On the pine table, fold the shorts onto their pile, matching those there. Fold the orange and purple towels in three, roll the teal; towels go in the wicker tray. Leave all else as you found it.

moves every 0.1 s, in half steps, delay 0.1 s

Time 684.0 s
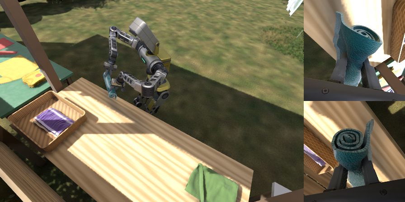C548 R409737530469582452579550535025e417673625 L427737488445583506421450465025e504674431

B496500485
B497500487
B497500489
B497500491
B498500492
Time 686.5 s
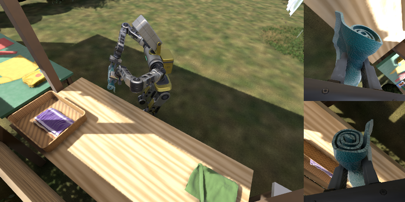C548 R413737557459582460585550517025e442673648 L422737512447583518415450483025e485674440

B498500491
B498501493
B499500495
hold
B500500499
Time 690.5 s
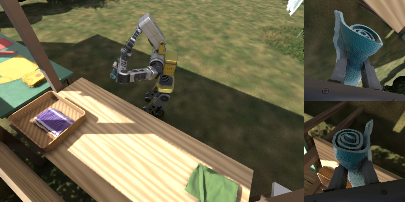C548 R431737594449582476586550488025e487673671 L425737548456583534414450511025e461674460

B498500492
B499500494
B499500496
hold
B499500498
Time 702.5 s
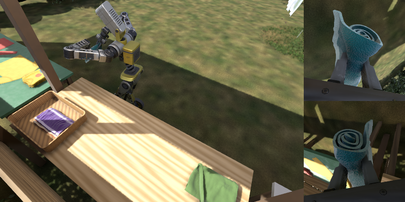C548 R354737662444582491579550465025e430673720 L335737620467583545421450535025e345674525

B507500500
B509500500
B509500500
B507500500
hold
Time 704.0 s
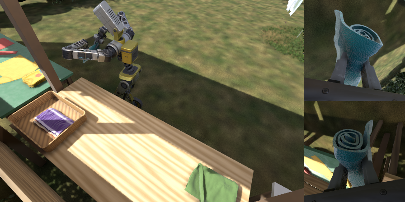C548 R347737660445582489581550468025e421673721 L330737618465583544420450532025e343674524

B502500513
B502500514
B502500514
B502500514
B503500515
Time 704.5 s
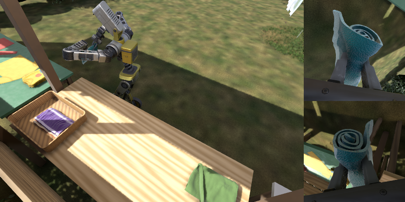C548 R343737656445582486582550472025e413673720 L328737612463583542418450528025e346674519

B503500517
B503500517
B502500517
B502500518
B503500518
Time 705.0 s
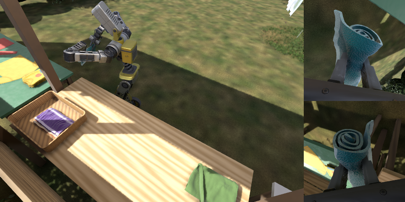C548 R338737650446582483584550477025e404673719 L326737606461583539417450523025e350674514

B503500518
B503500518
B503500518
B503500518
B502500518
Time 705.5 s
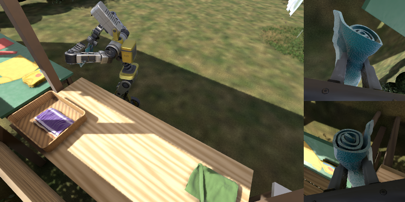C548 R333737643447582479585550483025e395673717 L324737598458583537415450517025e354674508

B502500517
B502500516
B503500516
B503500516
B502500515
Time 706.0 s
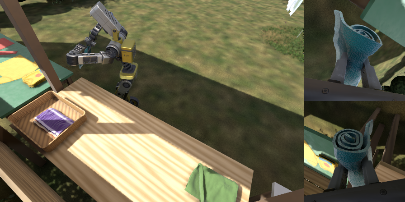C548 R329737637449582476586550488025e386673714 L323737591456583534414450512025e359674503

B502500514
B502500512
B502500511
B501500511
B501500510
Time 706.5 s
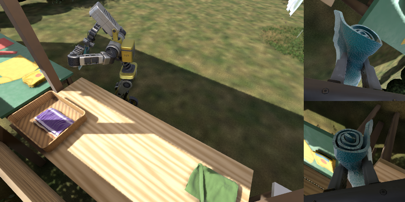C548 R327737632450582473586550492025e380673712 L323737586454583532414450508025e363674500

B501500508
B501500507
B501500506
B501500505
hold
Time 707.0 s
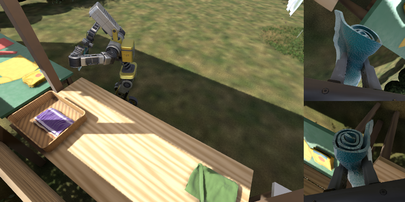C548 R326737629451582472587550494025e377673710 L323737584454583531414450506025e365674498

B500500501
B500500501
B501500503
B501500505
B501500507
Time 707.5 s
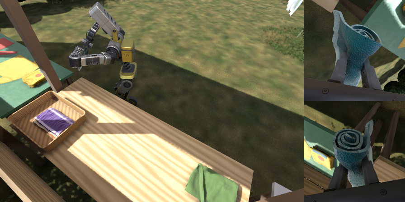C548 R325737628451582472587550495025e376673710 L322737583453583530414450505025e365674498

B501500509
B502500511
B502500513
B502500515
B502500517
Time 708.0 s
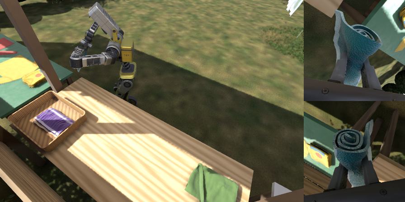C548 R323737624452582470587550499025e370673707 L323737578452583528414450501025e369674495

B503500517
B503500517
B503500517
B502500516
B502500515
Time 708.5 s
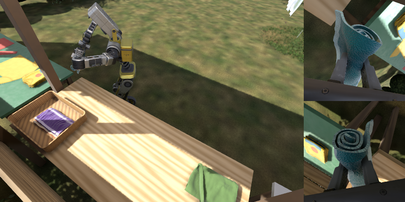C548 R321737617454582467587550504025e363673704 L323737571450583525414450496025e373674492

B502501514
B502500513
B502500511
B501500509
B501500506
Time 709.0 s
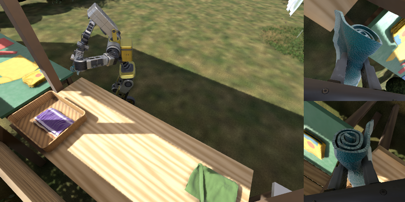C548 R319737611456582465586550508025e356673699 L323737566449583523414450492025e379674488

B501500503
hold
B500500502
B500500505
B501500508
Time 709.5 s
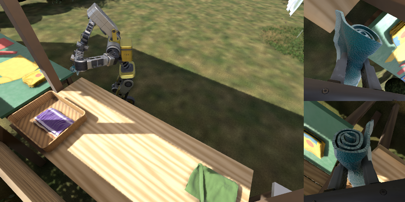C548 R319737610456582464586550509025e356673699 L323737565449583522414450491025e379674488

B502500510
B502500511
B502500513
B502500515
B502500517
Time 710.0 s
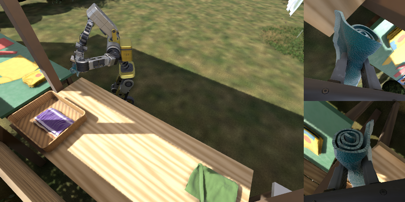C548 R317737605458582462586550513025e350673695 L324737559448583520415450487025e384674485

B502500517
B503500517
B503500517
B503500516
B502500515
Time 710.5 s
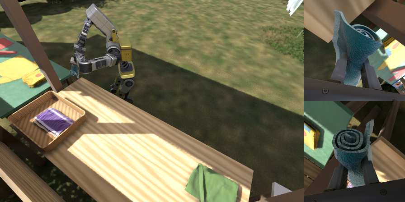C548 R316737598460582460585550518025e344673691 L325737553447583517415450482025e389674483

B502500513
B501500512
B501500510
B501500507
B501500504
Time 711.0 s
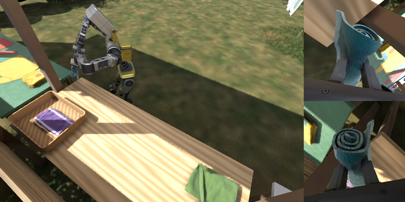C548 R315736593462582458584550522025e338673686 L327737548446583514416450478025e394674481

hold
B500500502
B501500504
B501500506
B501500508
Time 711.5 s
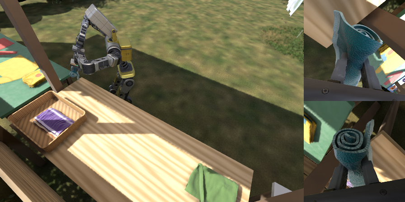C548 R315737591463582457584550523025e337673684 L327737547446583514417450477025e395674480

B501500511
B502500513
B503500514
B503500515
B502500516
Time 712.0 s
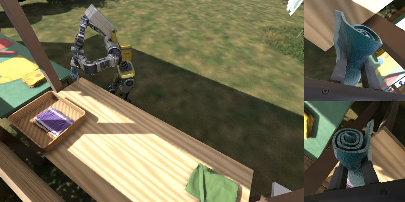C548 R314737586465582456582550527025e332673680 L329737542445583511418450473025e400674479

B502500517
B503500517
B503500517
B502500516
B502500515
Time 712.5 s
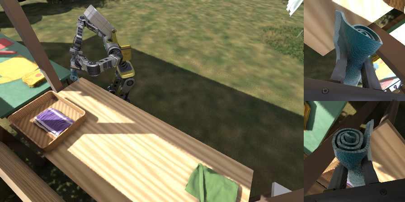C548 R314737578468582454581550532025e326673673 L331737535445583508420450468025e406674477

B502500513
R500500500 B502500512
B501500510
B501500507
B501500504
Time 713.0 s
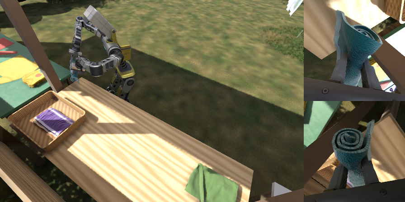C548 R315737573469582452579550535025e322673669 L333737531445583506421450465025e410674476

hold
B500500501
B500500502
B500500504
B501500505
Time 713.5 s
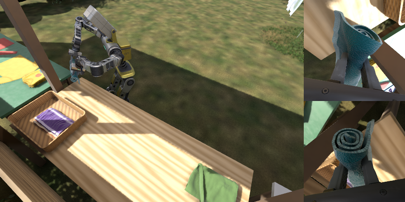C548 R315736572470582452579550536025e321673668 L334737530445583505421450464025e411674476

B501500507
B501500508
B502500510
B502500511
B502500512
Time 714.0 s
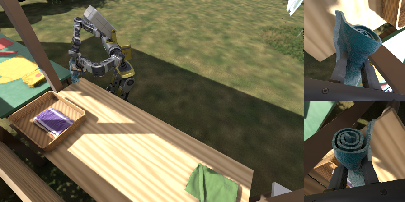C548 R315736569471582451578550538025e319673665 L335736528444583503423450462025e413674475

B502500513
B502500514
B502500515
B502500516
B503501517
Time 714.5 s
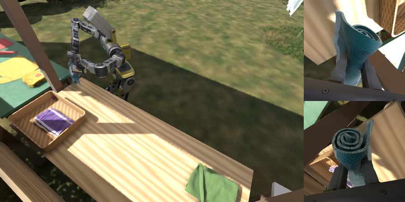C548 R315737563474582450576550542025e315673659 L338737523444583500425450458025e419674474

B503501517
B503500517
B502500518
B502500518
B503500518
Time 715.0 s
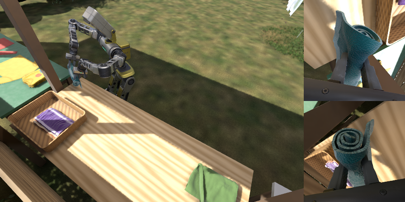C548 R317737555477582448573550547025e310673651 L342737516444583497427450453025e426674473

B503500518
B503500518
B502500517
B502500516
B502500515
